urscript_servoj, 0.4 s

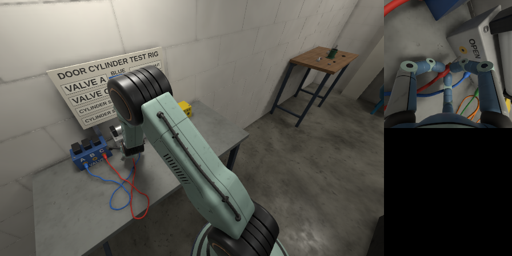R joints 6 39 111 20 -18 49, 612 -90 43, 64 -17 -75, 13 -93 33, 13, tips 0 -15 132, 11 6 132, -14 7 132. Torso joints 305. Base. Camera 19 143 704, 44 -59 -68, -80 -59 0
servoj([0.0976, 0.6889, 1.9325, 0.3409, -0.3147, 0.8557])
rq_move(233)
set_thumb([0.000, -0.015, 0.132])
set_index([0.011, 0.006, 0.132])
set_middle([-0.014, 0.007, 0.132])
set_torso([0.305])
set_base([0.000, 0.000, 0.0000])

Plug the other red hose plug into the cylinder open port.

servoj([0.1043, 0.6911, 1.9165, 0.3111, -0.2866, 0.8645])
rq_move(254)
set_thumb([0.000, -0.011, 0.129])
set_middle([-0.009, 0.002, 0.128])
